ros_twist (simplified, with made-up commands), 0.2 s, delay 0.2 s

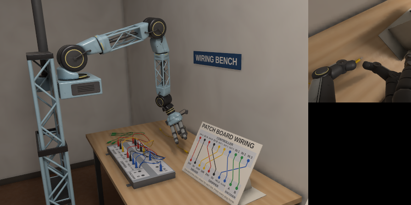R 703 -25 107, 31 -42 -85, -63 -76 14, 15, tips 0 -21 158, 30 124 157, 0 18 160, -30 122 159. Base. Camera -148 -1488 765, 39 89 -24, 91 -41 -5

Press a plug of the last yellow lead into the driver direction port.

twist: {linear: {x: 0.002, y: 0.006, z: -0.040}, angular: {x: -0.36, y: -0.19, z: -1.23}}
gripper: {position: 0.016}
thumb: {thumb_x: 0.000, thumb_y: 0.000, thumb_z: 0.000}
index: {index_x: 0.000, index_y: 0.000, index_z: 0.000}
middle: {middle_x: 0.000, middle_y: 0.000, middle_z: 0.000}
ring: {ring_x: 0.000, ring_y: 0.000, ring_z: 0.000}
cmd_vel: {linear: {x: 0.000, y: 0.000}, angular: {z: 0.00}}
